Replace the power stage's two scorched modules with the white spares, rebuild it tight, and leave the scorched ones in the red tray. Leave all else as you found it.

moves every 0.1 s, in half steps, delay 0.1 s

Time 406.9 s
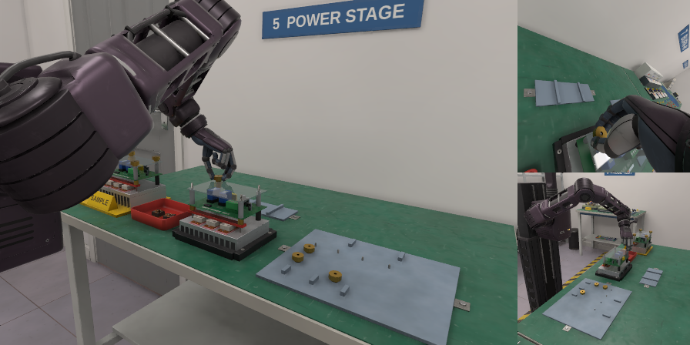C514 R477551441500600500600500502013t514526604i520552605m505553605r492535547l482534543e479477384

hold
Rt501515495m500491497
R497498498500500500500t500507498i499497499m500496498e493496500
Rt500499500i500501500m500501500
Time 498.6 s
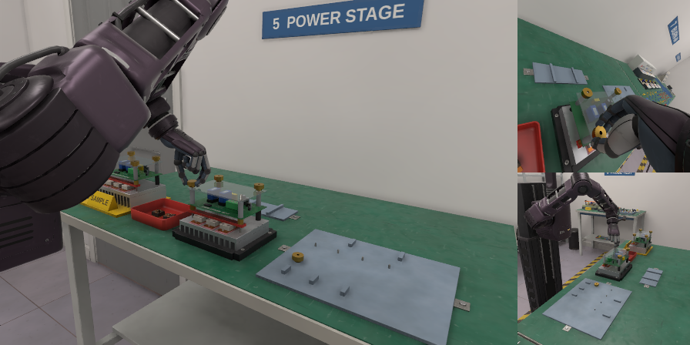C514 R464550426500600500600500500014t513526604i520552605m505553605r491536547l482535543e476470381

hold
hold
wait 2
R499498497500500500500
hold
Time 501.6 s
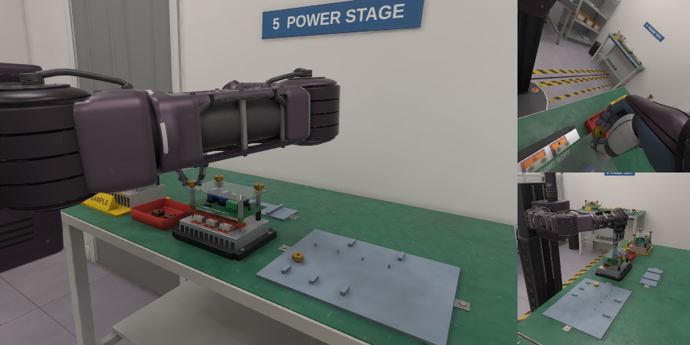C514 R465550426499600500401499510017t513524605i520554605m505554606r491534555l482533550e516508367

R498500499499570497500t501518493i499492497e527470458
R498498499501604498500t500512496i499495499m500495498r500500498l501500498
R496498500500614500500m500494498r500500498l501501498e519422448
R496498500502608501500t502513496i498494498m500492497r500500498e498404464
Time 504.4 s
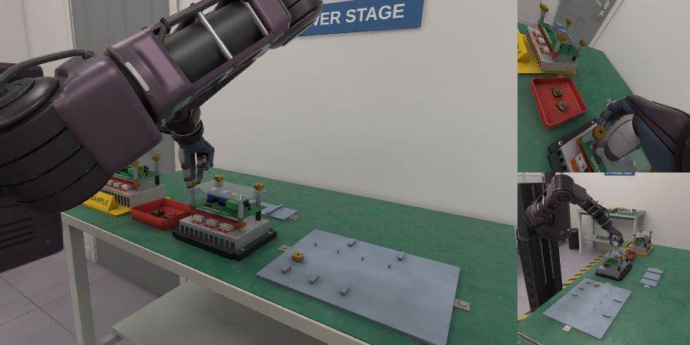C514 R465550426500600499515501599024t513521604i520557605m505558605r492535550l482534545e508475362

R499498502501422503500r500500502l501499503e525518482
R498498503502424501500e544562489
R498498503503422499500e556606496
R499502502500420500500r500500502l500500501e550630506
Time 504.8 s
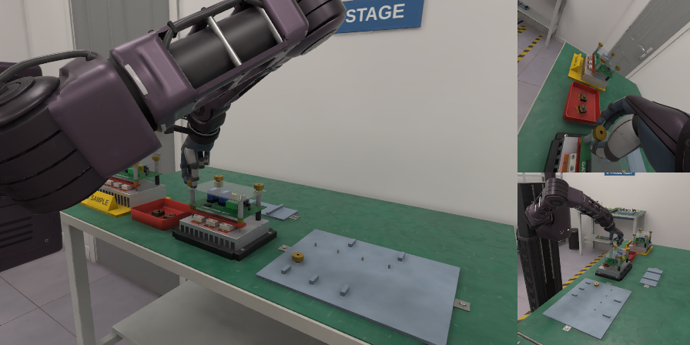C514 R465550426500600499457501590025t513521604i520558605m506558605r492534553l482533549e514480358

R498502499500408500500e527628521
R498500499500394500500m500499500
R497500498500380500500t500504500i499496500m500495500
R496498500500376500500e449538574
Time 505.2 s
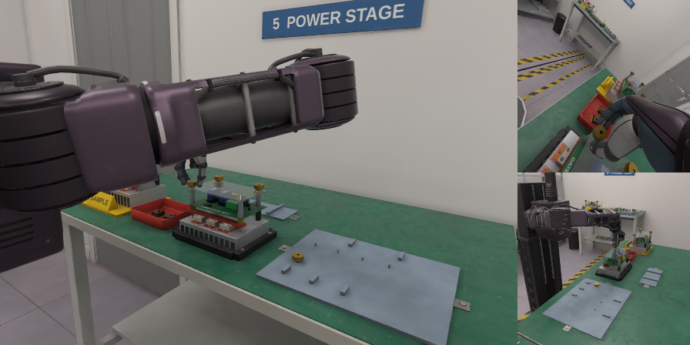C514 R465550426500600499410500544025t513521604i520558605m506558605r492534555l482533550e520503362

R496500500500402500500t500504500m500495500
R497498498500446500500t500503500i500496500m500501500e470498536
R499500497501510498500t500504499i500499500m500498499
R499500497501570498500t500512497i500496499m500495498r500500498l500501498e536476454
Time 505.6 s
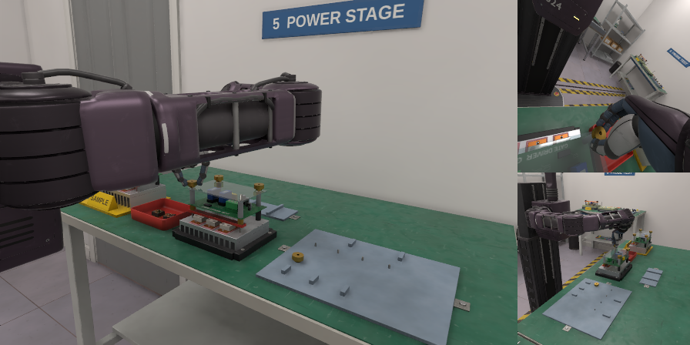C514 R464550426499600499401499484018t513524604i520554605m505553605r492534555l482533550e512508373

R498500499501608498500t502519493i499493497m499490496l501500498
R498498499501622498500r500500497l501500498e540438428
R497498501500616500500t503518493i498491497m499488495l501500498
R497498501502602501500t502517494r500500498
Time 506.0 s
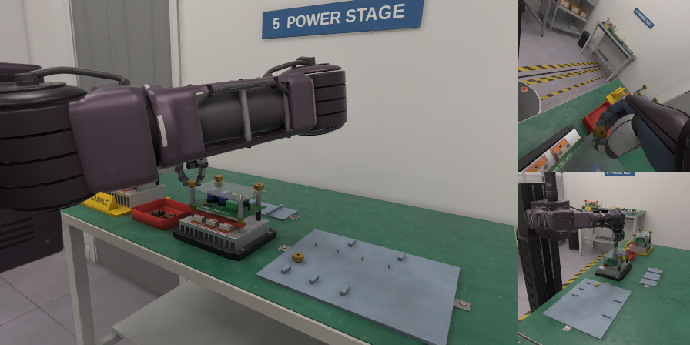C514 R465550426501600499408501540014t513527604i520553604m505554605r492534553l483533548e519501362

R497498501502590501500m500489496r500500498l500500498
R497498498500584500500r500500498l500500498
R497498498500582500500e476454505
R498498499500584500500r500500498l500500498
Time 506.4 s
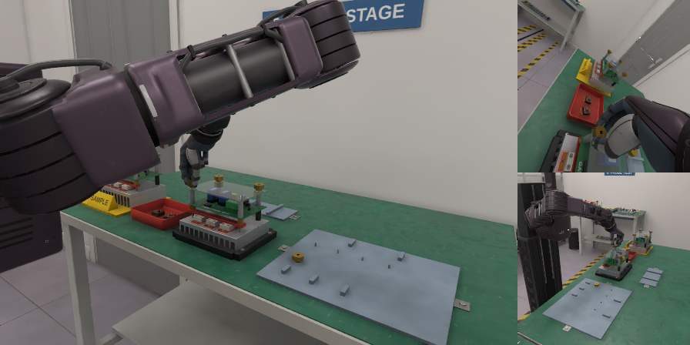C514 R465550426500600500450501587013t513527604i520553605m505553605r492534551l482533546e517485358

R498498499500596500500
R500498500500610500500
R497498501500620500500r499501499l500501499e435474564
R497498501501624498500e404452569
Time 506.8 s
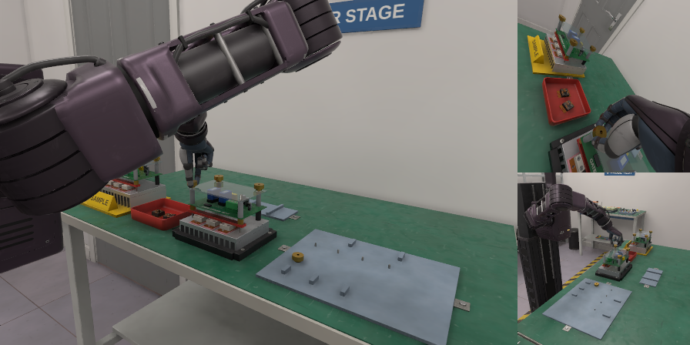C514 R465550426500600499501501600013t513527604i520553605m505553605r492534549l482533544e512482363

R498500499501624498500e370426563
R500498500501624498500e360432552
R500498500501624498500r500501499l500501500
R501498498500622500500e405496543
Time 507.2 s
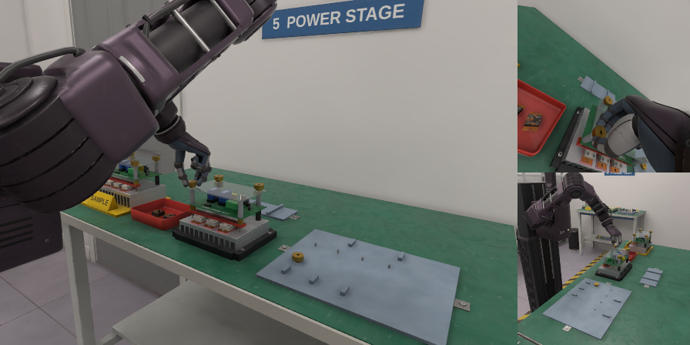C514 R464550426500600499581500558013t514527604i520553605m505552605r491535548l482534543e489470375

R499498497500590500500e430498528
R499498497500544500500
R499498497
hold
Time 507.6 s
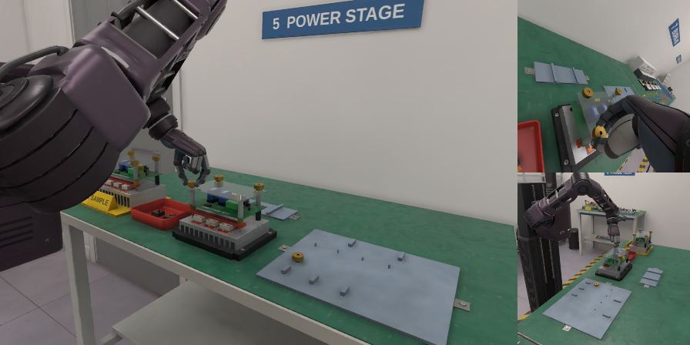C514 R464550426500600500600500502013t513526604i519552605m505552605r491535547l482535543e475470381

Rt500519493m500491496r500501499
Rt500513496i499495498m500494497
R498498499500502500500t500503499i500499499m500499499r500499500
R498498499500490500500t500498500i500501500m500501500r500499500
R499500497500446500500t500496500i500503500m500503500e546504485
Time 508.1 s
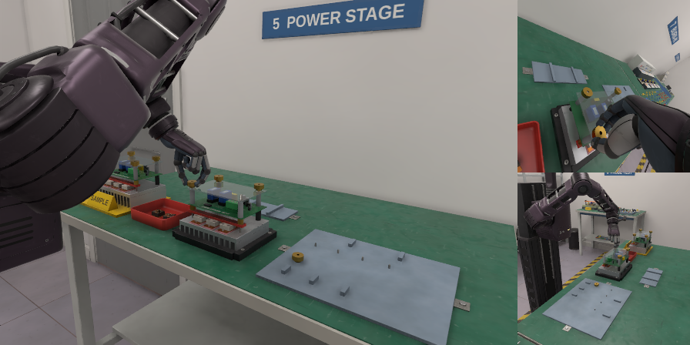C514 R464550426500600499600500500015t513526604i520553604m505553605r491536547l482535543e475470381

R498498499502402501500t500496500i500504500m500503500
R498500499502380501500
R498498499500378500500m500503500r500500501l500499502
R497500498500376500500i500501501r500499505l500499503e606522442
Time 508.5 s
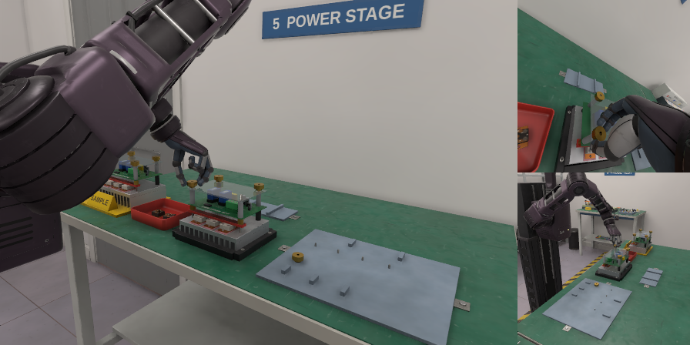C514 R465550426500600500587500550023t513521604i520557604m505556605r492535547l482535543e486469376

R498500499499376502500l500499502
R501500498499376502500l501499504
R501500498500382500500m501500500r500500502e567522442
R498500499502398501500i500501500r500500502l501499503
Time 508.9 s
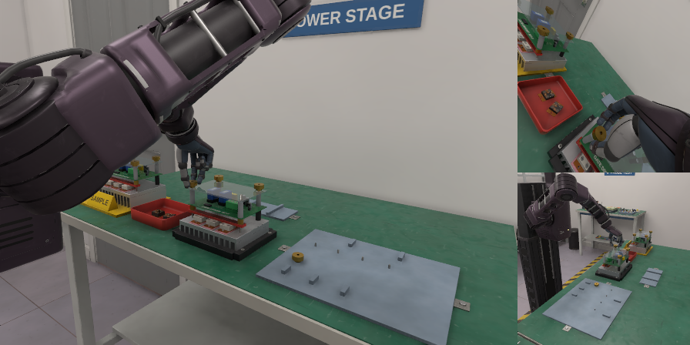C514 R464550426500600499521501598025t513521604i520558605m505558605r492534552l482533546e505474364

R497498501501416503500
R498498503499424502500r500500502l500500501e527524486
R498498503500424500500l500500501e546570493
R499500502501422498500e560616496
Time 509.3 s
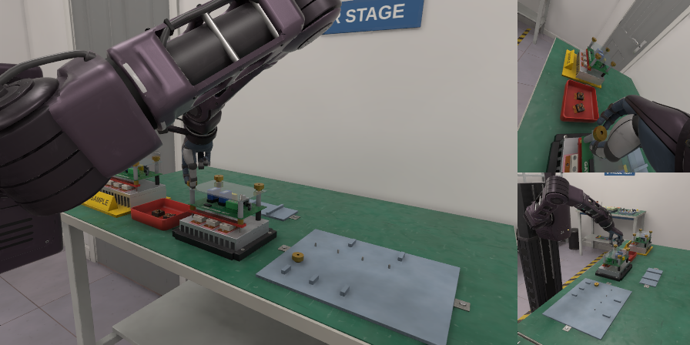C514 R464550426500600499460501592025t513521604i520559605m506558605r492534554l482533549e512477358

R500502500500420500500e546630509
R500500500500406500500e521622524
R497500501500390500500t500502500i500496500m500496500
R496500500502378501500t500504500i500495500m500495500e467562564
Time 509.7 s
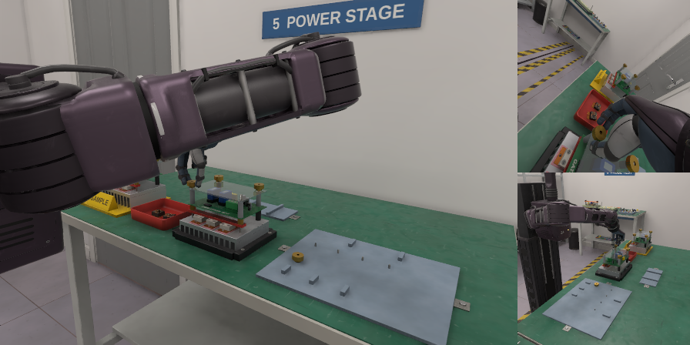C514 R465550426500600499424501565025t513521604i520559605m506558605r492534555l482533550e520499360

R496500500502376501500i500494500m500495500
R497498498502410501500t500503500m500496500e456508555
Rt500499501i500499500m500499500
R499500497499524497500t499506499i500497499m500497499
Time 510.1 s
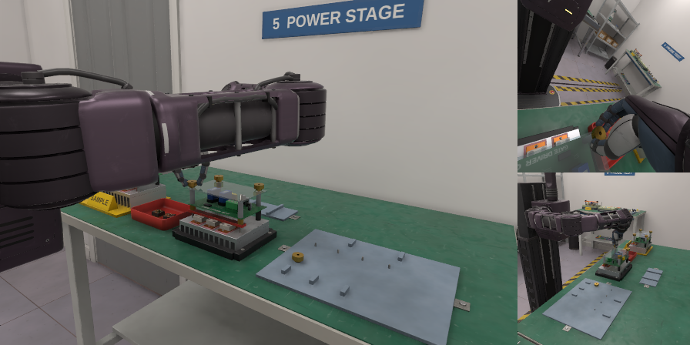C514 R464550426499600500401499486017t514523604i520553606m506553605r492534555l482533550e513508372

R498500499499578497500t500515496i499493498m499494497r500500498l500500498e538478451
R500500500499612497500t501518494i499492497m499492496l501500498
R500498500501622498500t502518493i498492497m499491496r500500498l501500498e538438432
R498500499503614499500m500490496r500500498l501500498
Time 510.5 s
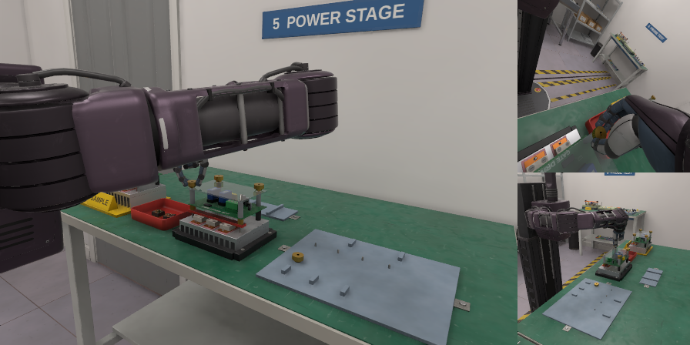C514 R465550426501600499403501524014t512526604i520551605m505553605r492534554l482533549e517504365

R497498501502600501500i498491497r500500498e497412466
R497498501502590501500r500500498l500500498
R498498499500584500500e473428495
R498498499500582500500r500500498l500500498e481462505
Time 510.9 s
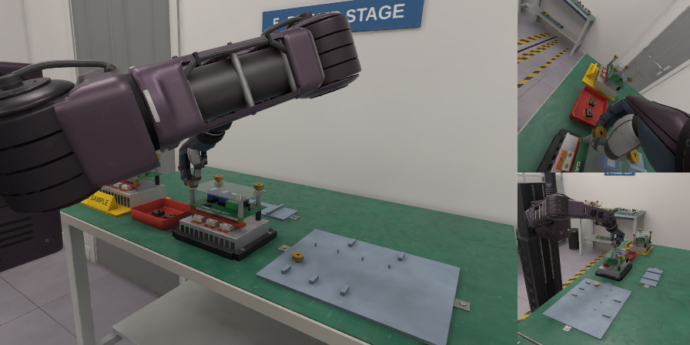C514 R465550426500600499441501581014t513526604i520551605m506553605r492534551l483533546e518488358

R498500499500584500500
R498498499500598500500
R498498499500614500500r500501498l500501499
R498498499501622498500e427470564
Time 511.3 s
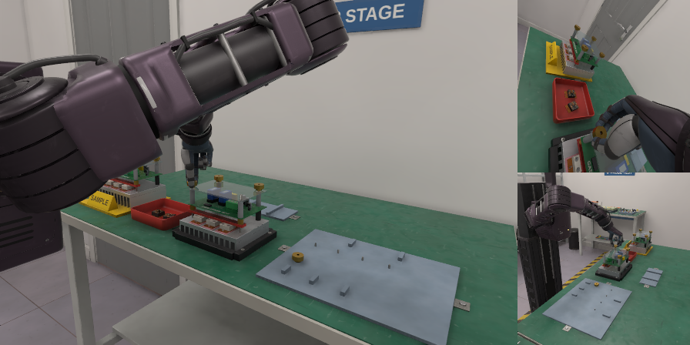C514 R464550426500600499495501600014t513526603i520552605m506553605r492534549l482533545e514483361

R498498499501624498500e396444566
R498498499501624498500e367426561
R498498499501626498500e375450554
R498498499500624500500e394480549
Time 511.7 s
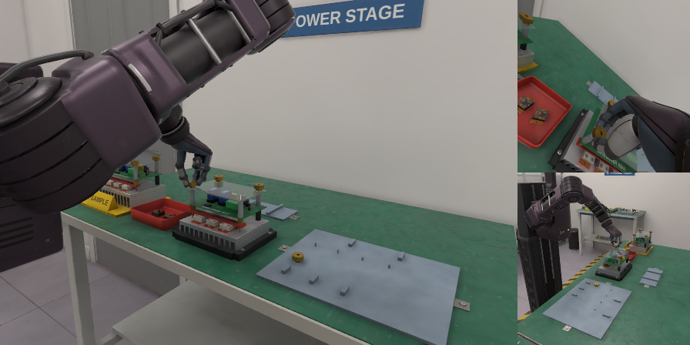C514 R465550426500600500570500571014t513526604i520552605m506553605r492535548l482534544e495473373

R498498499500618500500t501514496i499493498m499492497r500501499l500501499e399490540
R498498499500584500500t500505499i500497499m500497499l500501500e423488524
R497498498500534500500t500499500i500501500m500501500r500499500l500500501
R499500497500468500500t501497500i500503500m500503500r500499501l500499501e528502491
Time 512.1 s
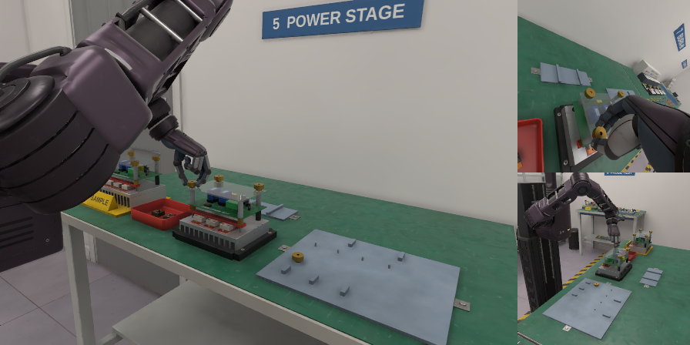C514 R465550427500600500600500503015t513525604i520551605m505553605r492535547l482534543e476470381

R499500497500416500500t501496500i499504500m500504500e574506474
R499498497500386500500e584496457
R498498499500376500500i500502500
R497498498500376500500i500502500r500500502l500500501e599512442
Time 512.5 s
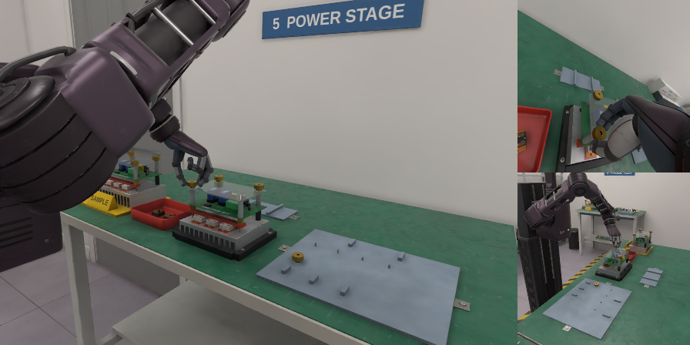C514 R465550426500600500594500534022t513522604i520555605m505557606r492534548l482534544e485470377

R497500498499376502500l501499502
R500500500499378502500t499500500i500502500r500499505l501499504
R500500500499378502500e576524438
R498500499500392500500t499499500
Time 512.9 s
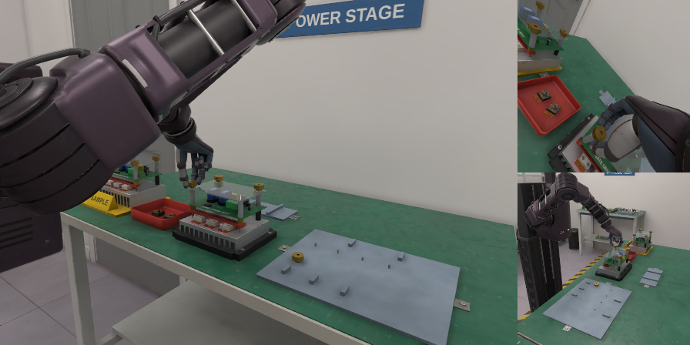C514 R464550426500600499537501593024t513521604i519557605m505558606r492534550l482533546e504473365

R498500499502410501500r500500502l500500502
R499500502501422503500
R498500503500426500500e540554491
R498498503500422500500e556600496
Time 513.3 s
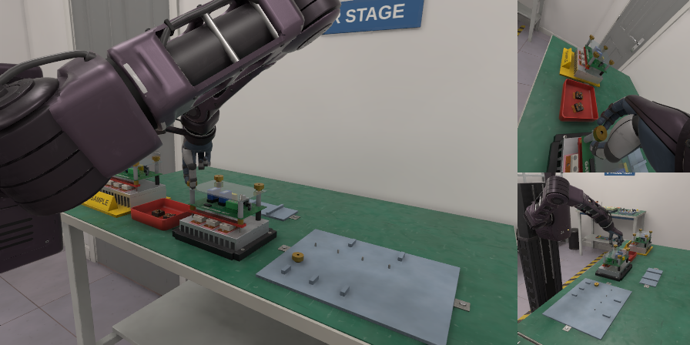C514 R464550426500600499464501593026t512520604i520558605m505558606r492533555l482532549e511476358

R500500500500420500500e555630502
R501500498500410500500r499500501e531632518
R498500499500394500500
R496500500500382500500t500504500i500496500m500494499
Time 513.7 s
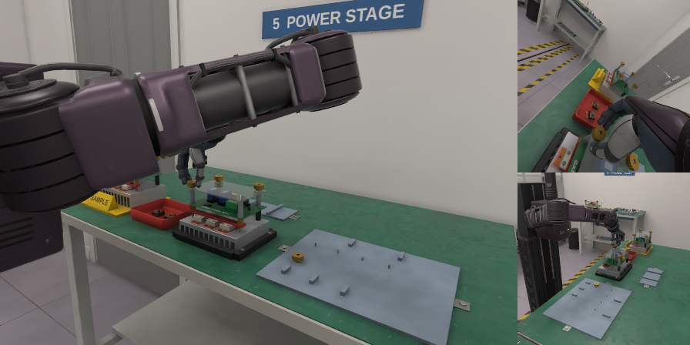C514 R465550426500600499421501562026t512520604i520558605m505558606r492533555l482532550e520498359

R495500501502376501500e451534571
R496500500502398501500i500496500m500495500
R497498498500442500500t500503500i500496500m500501500
R499498497501502498500t500502500i500499500m500499500e501492498
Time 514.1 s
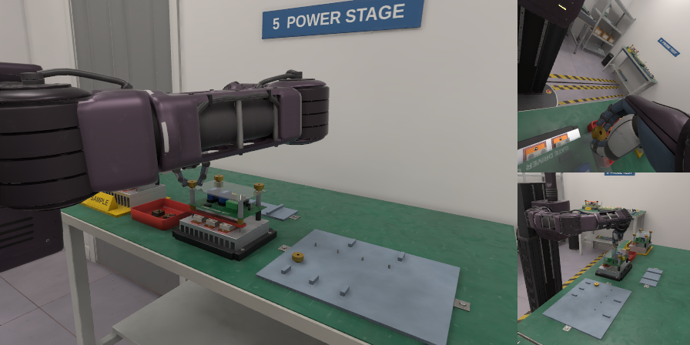C514 R464550426499600500401499490018t513523604i520555605m505553605r491533556l482532550e513508371

R499500497499564497500t501510498i500496499m500495498r500501498l500501499e533480459
R498500499501606498500t501513496i499495498m499493497r500500497l501500498
R498500499501622498500t502513496i499494498m499492497l501500498e542444429
R498500499502618501500t502514495m499491496r500500498l501500498
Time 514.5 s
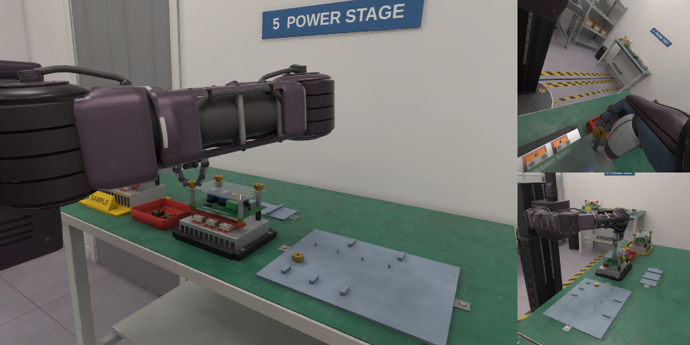C514 R465550426501600499402501518015t512525604i520552605m505553605r491534554l482533549e517505366

R497498501502604501500t502515495i499493498r500500498l501500498
R497498501502590501500t502516494i499492497m500490496r500500498l500500498e482410480
R498498499500586500500t502517494i499490497m500489496r500500498l500500498e472416493
R497498498500584500500t502518494r500500498l500500498e479454504
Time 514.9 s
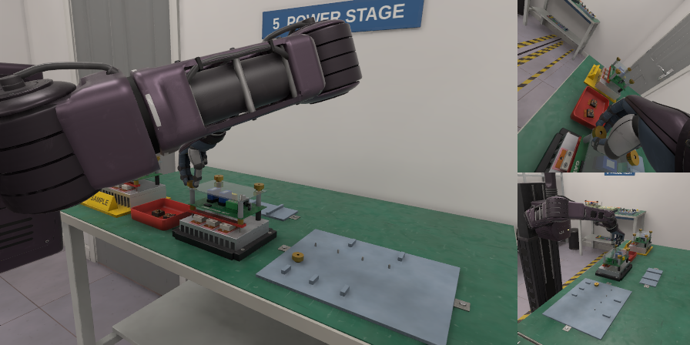C514 R465550426501600500432501574014t513526604i520552605m505553605r491533552l483533547e519490358

R497498498500586500500
R498498499502596501500m500489495r500501498l500501498
R497498501500612500500
R497498501500620500500t503516494e433474563
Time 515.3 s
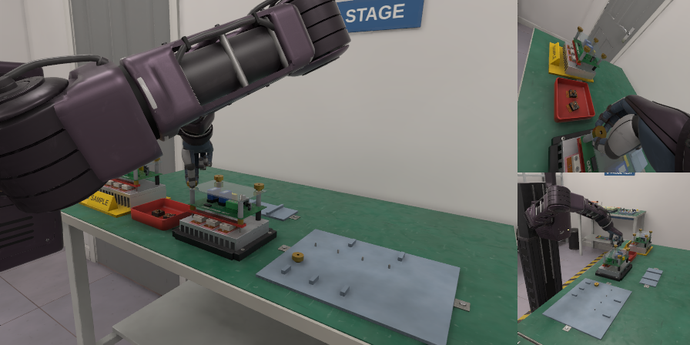C514 R465550426500600499492501600013t512527604i521552605m505553605r492534549l482533544e514483360

R496500500500624500500e402450568
R496500500501624498500t503516495i497491497m500490496r500501499l500501499e370426563
R497498501499626497500e356430554
R498498499501626498500
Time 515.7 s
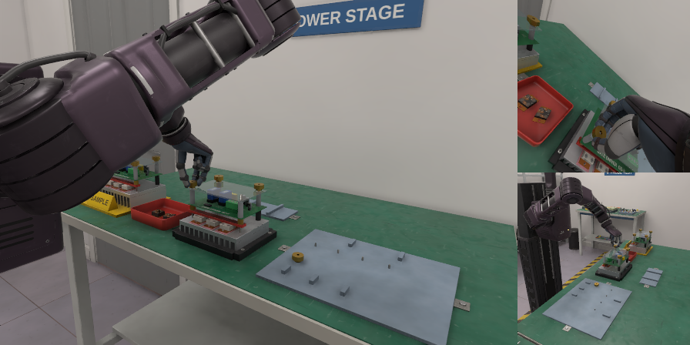C514 R465551426499600500567501574013t513526604i520552605m505552605r492534548l482534543e497474372

R498498499500624500500e402494544
R498498499500590500500t502515495i499492497m499491496r500501499e426496531
R496498500500546500500t502515495i499493497m500493497
Rt502513496i499494498m500493497
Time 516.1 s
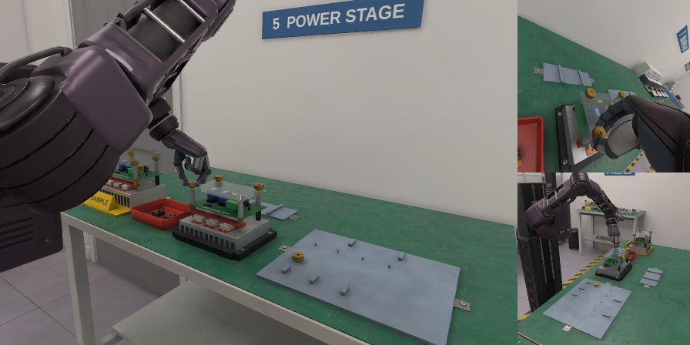C514 R465550426500600500599500511014t513525604i520552605m505551605r492535547l482535542e477470381

Rt502509498i499496499m500494498
Rt502511497i499494498m500493497
Rt501507498i499496499m500495498
R498498499500502500500t500502500i500499500m500499500
R498500499500490500500t500498500i500501500m500501500
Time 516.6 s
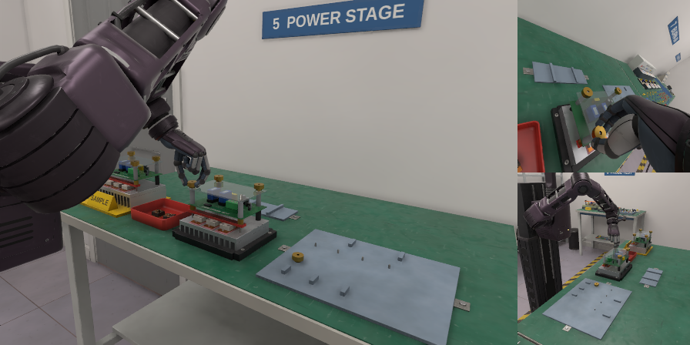C514 R464550426500600500600500501014t513525604i520552605m505552605r492536547l482535542e475470381

R498500499498448499500t500497500i500503500m500503500e546506485
R498500499500404500500t500496500i500504500m500504500
R500500500500382500500t500497500
R498498499500376500500m500503500r500500501l500500501
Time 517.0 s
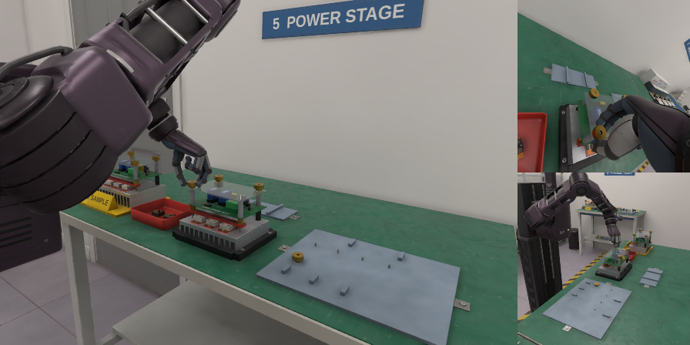C514 R464551426500600499595500531021t512522604i520555605m505556606r492536547l482535542e482470378

R497498498500378500500i500501500r500499503l500499504e606520442
R498498499499378502500i499501500r500498506l500499503
R501500498499378502500r500500504l501499505e594532435
R501500498502384501500i500501500r500500502
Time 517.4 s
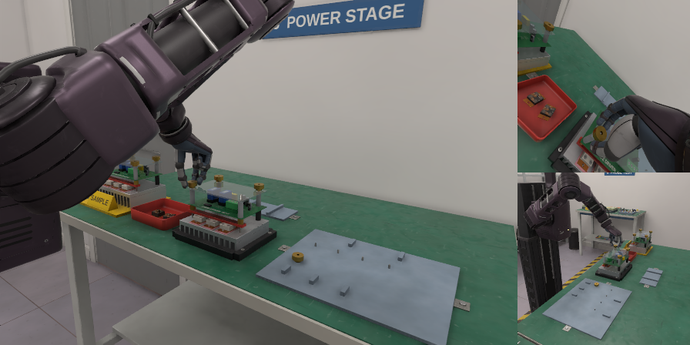C514 R464550426500600499541501591025t512521604i520557605m505559606r492535550l481534545e501473368

R498500499502400501500r500500502l501499503e542510457
R499500502499416502500
R498498503500426500500r500500502l500500501e522518487
R498500503500426500500l500500501e547570491
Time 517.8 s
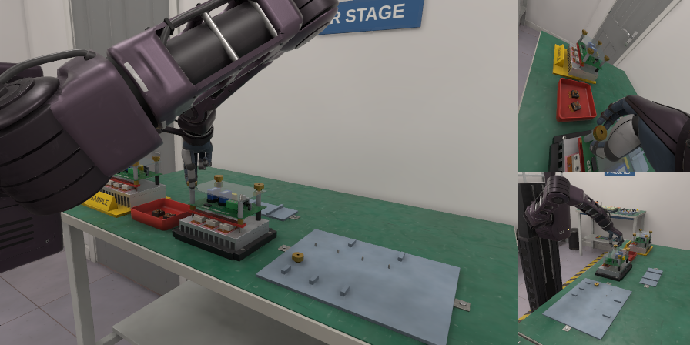C514 R464550426500600499472501596025t512521604i520558605m505559606r492534553l482533549e510475359

R499500502500424500500r500500501e558610497
R502502501500420500500e547628507
R500500500500408500500r500499501e524624521
R498500499500392500500t500502500i500497500m500496499
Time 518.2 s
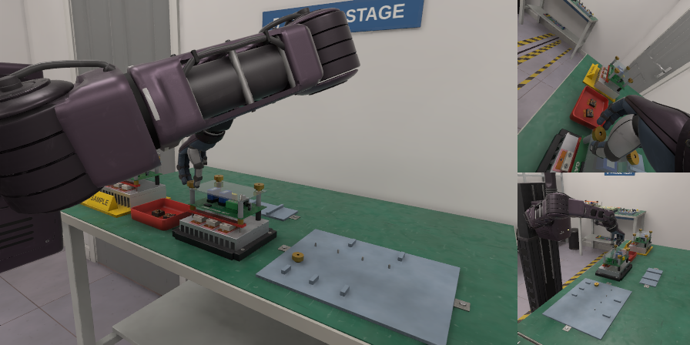C514 R465550426500600499429501571025t512521604i520558605m505559606r492534555l482533550e519492359

R497500498500378500500t500505500i500495500m500494499
R496500500502376501500i500495500m500494500e449536574
R496498500502406501500t500504500i500496500
R497498498500452500500t500502499i499498499m500499499
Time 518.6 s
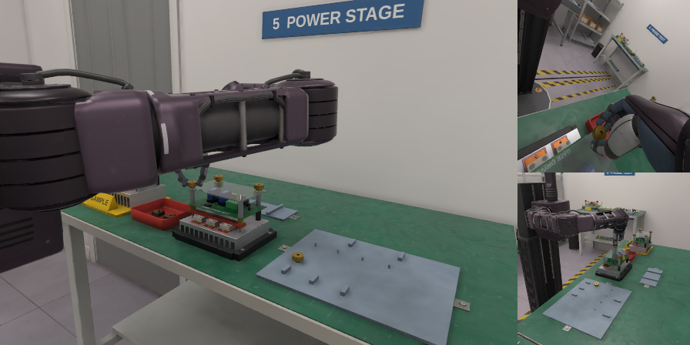C514 R465550426500600500400500502017t512524604i520554606m505554605r492534555l482533550e515508369

R499500497501516498500t500511496i499495498m500497497r500500498l500500498e509490489
R498500499499574497500t501517495i499494498m500494497
R498498499501612498500t501513496i499496499m500495498r500500497l501500498e550456427
R498498499500622500500t501513496i499495498m500493498l501500498
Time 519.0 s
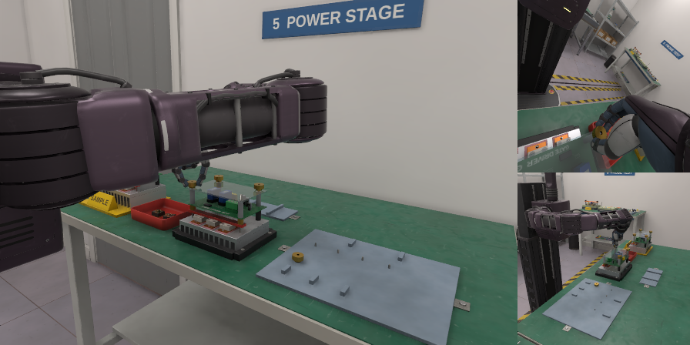C514 R465551426501600500400501502015t513526604i520552605m505553604r492534554l482533549e515506369

R497498501502614501500t501515495i499493498m499492497r500500498
R497498501502600501500t502516494i499492497m499491496r500500498l500500498
R497498501500588500500t502518493m499490496r500500498l500500498e480408483
R497500498500586500500t502518494r500500498e472422497
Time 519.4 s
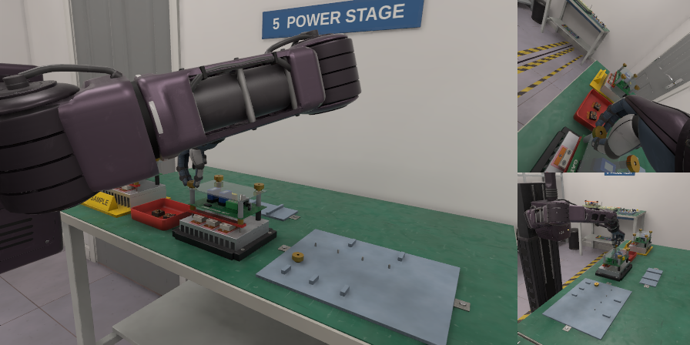C514 R465551426500600500424501565014t512526604i520552605m505553605r492534552l483533547e520494358

R497498498500586500500t502516495i498493498m500492497r500500498l500501498e482466508
R497498501500588500500t502516494i498492498
R499498502500600500500t503517494m501491496r500501498
R497498501500612500500i498491497l500501499e451480552
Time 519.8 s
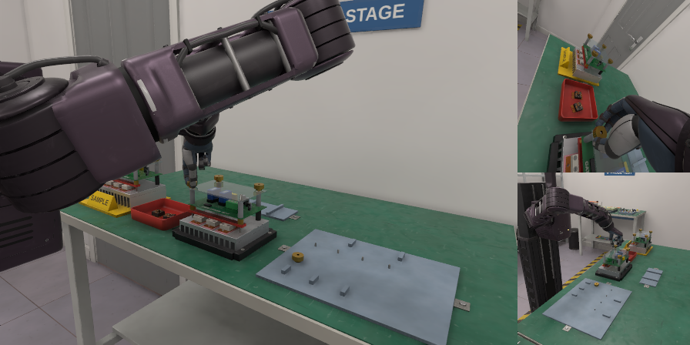C514 R464551426500600499471501596013t511527604i520552605m504553605r492533549l482533544e516485359

R497498501500622500500e425464565
R497498501500626500500e393438567
R497500501501624498500r499501499l500501499e362420560
R497498501501624498500e363438554
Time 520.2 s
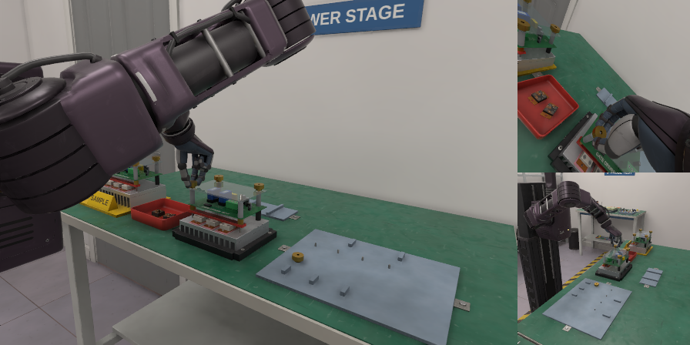C514 R464551426499600499554501584013t512527604i520552605m505553605r492534548l482534543e502478370

R500498500501624498500
R500498500500620500500t502514495i499493498m499493497r500501500e403494542
R498498499500584500500t501506498i499497499m500497499e425494525
R498498499501536498500t500499500i500501500m500501500r500499500
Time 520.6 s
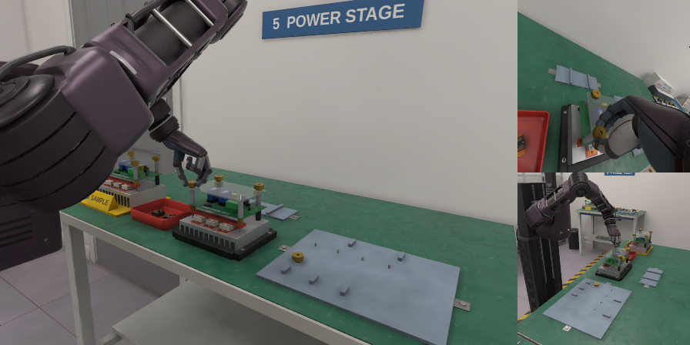C514 R464551426500600500599500517014t512526604i520552605m505553604r491535547l482535542e480471380

R499500497500470500500t501497500i500504500m501503500r500499500e528504491
R501498498500416500500t501496500i500504500m500504500e574506474
R501498498499384502500m500503500e585496458
R498498499500376500500m500501500
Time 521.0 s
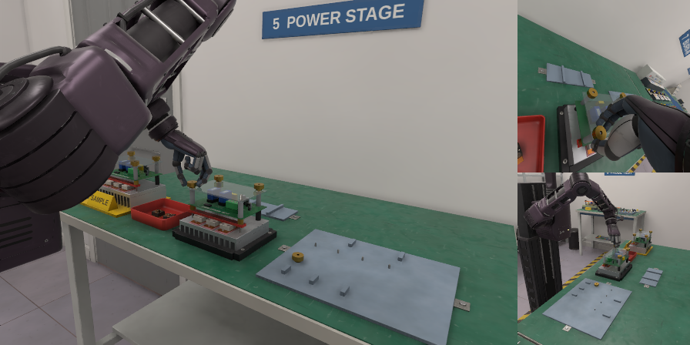C514 R464550426500600500597500525020t512523604i520555605m505556605r492535547l482535542e481470379

R497500498500376500500e601516443
R497500498499376502500t500499500i500501500r500500503l500499503e624552439
R501500498499378502500r500499503l500499502
R500500500502378501500m500501500r500499506l501498505
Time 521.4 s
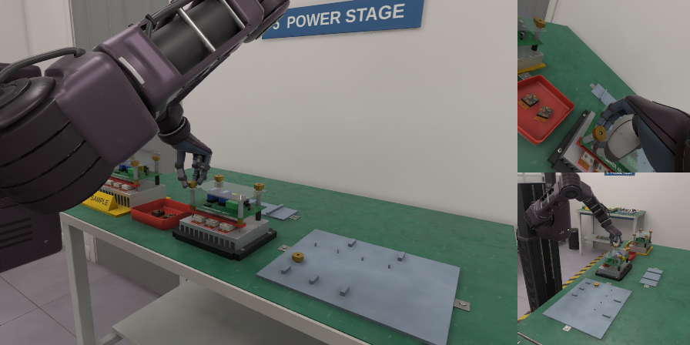C514 R464550426500600499547501588023t512522604i520557605m505557605r492535548l482535543e500473369

R498500499502390501500l500500503
R497500501499406502500i499501500l500500503e531510467
R499500502499418502500r500500502
R498498503502420501500l500500501e534550490
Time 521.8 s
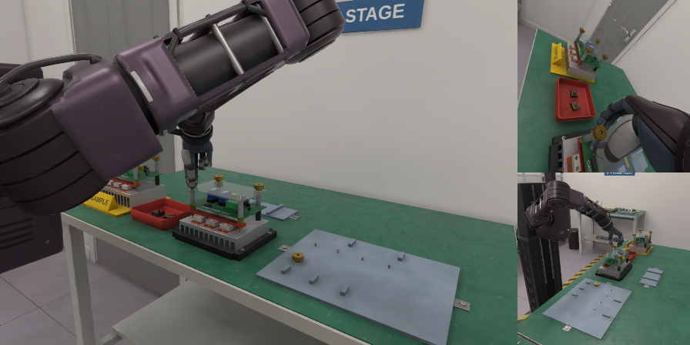C514 R465551426501600499474501597024t512521604i520558605m505558605r492534553l482534548e513479359

R499500502502420501500r500500502l500500501e545598499
R500500500500418500500l501499502e539622509
R498500499500406500500
R497500498500392500500i500499500m500498500
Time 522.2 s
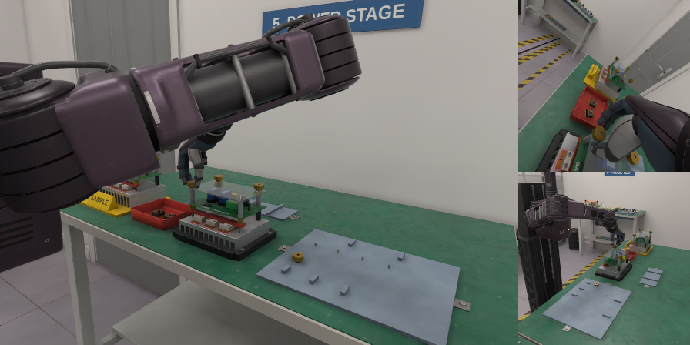C514 R465550426500600499428501570025t512521604i519558605m505558605r492533555l482533549e520494358

R496500500500382500500t501503500i500496500m500496500
R496500500500380500500m500496500e449536574
R496500500502408501500i500496500m500496500
R496498500502450501500t500503500i500496500m500501500e472496532
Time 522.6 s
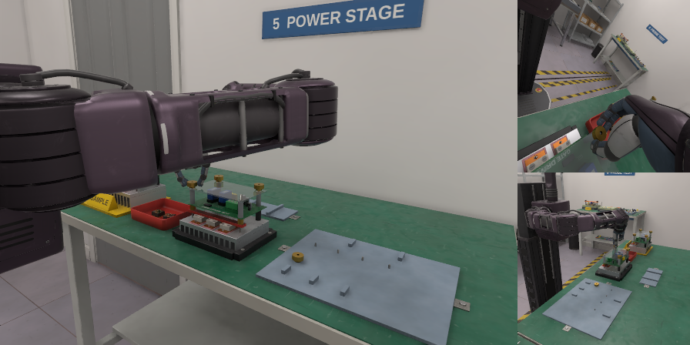C514 R465550426500600499401500512021t512522604i519556605m505556605r492533556l482533550e515508369

R498500499501516498500t500500501i500501500m499500500
R498500499499576497500t500507498i500498499m500497499r500501498l500500499
R499500497499612497500t500509498i500497499m500495499r500500497l500500498e551464430
R499500497500622500500m500496499
